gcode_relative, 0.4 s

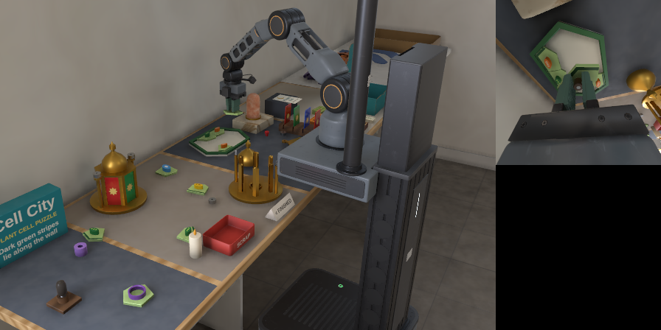R 589 -122 941, -1 1 -100, -100 8 1, 15. Base. Camera -621 1492 1693, 52 -73 -45, -82 -58 0

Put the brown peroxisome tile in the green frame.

G91 G1 X27.6 Y-31.7 Z-63.3 A0.0 B-0.2 C-11.5 S0.0
